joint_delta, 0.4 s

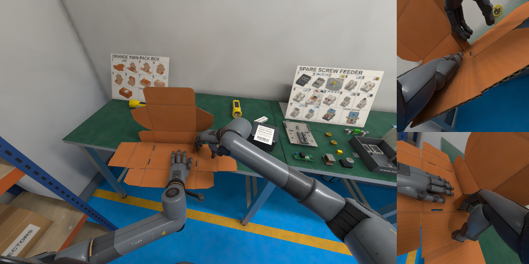R joints 42 32 -51 104 48 -60 9, 562 47 839, 5 6 -100, 54 84 8, 64, tips 17 6 124, 27 87 125, 6 87 124, -16 87 121. L joints -1 38 -53 115 -41 -69 87, 481 144 750, 41 10 -91, -88 -22 -42, 28, tips 58 -103 74, 33 -142 97, 6 -153 102, -22 -144 98. Torso joints 595. Base. Head 9 43. Camera 130 13 1355, 72 12 -68, 16 -99 0

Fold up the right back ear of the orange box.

R528447456467448517490501t500500500i500500500m500500500r500500500 L502499502498523501490485t500500500i499503503m500506506r500501501 B500500500 E501500
